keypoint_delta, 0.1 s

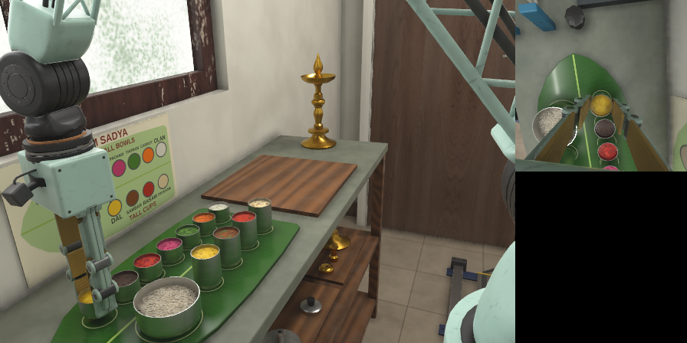R -287 398 563, 0 100 0, -75 0 66, 50. Base. Camera 456, -2 34 94, 100 5 0

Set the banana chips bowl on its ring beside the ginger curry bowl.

R501511501492500505504500495 B500500500
